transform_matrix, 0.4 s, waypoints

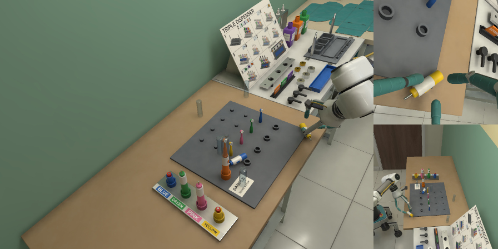R 277 -510 913, 24 -55 -80, -63 -72 30, 42, tips 0 -28 199, 23 13 199, -23 14 199. Base. Camera 452 269 1610, 25 -70 -67, -96 -24 -11
matrix: 0.738 -0.630 0.241 0.277 -0.434 -0.717 -0.545 -0.510 0.516 0.298 -0.803 0.913; gripper: 0.042; thumb: 0.000 -0.028 0.199; index: 0.023 0.013 0.199; middle: -0.023 0.014 0.199
base: 0.000 0.000 0.000

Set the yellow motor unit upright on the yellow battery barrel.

matrix: 0.724 -0.648 0.238 0.277 -0.435 -0.696 -0.571 -0.508 0.536 0.310 -0.786 0.875; thumb: 0.000 -0.027 0.199; middle: -0.024 0.014 0.199
